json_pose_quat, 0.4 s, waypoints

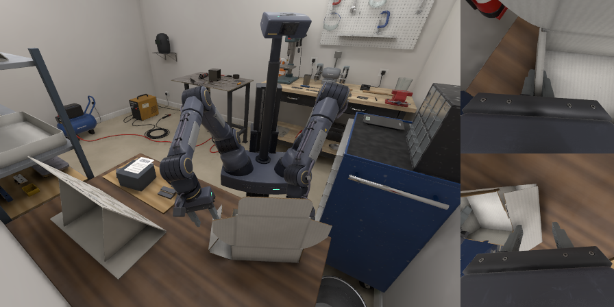R 543 -221 95, -2 33 -95, 4 -94 -33, 56. L 543 73 23, 49 3 -87, 5 -100 0, 9. Base. Camera 986 -113 640, -84 -7 -53, -9 100 1
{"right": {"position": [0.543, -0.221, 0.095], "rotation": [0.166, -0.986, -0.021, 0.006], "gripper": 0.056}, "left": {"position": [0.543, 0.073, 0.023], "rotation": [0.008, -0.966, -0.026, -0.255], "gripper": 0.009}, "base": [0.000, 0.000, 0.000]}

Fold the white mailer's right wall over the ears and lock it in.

{"right": {"position": [0.541, -0.157, 0.092], "rotation": [0.261, -0.965, -0.021, 0.005], "gripper": 0.062}, "left": {"position": [0.544, 0.073, 0.021], "rotation": [0.007, -0.966, -0.028, -0.259], "gripper": 0.007}}
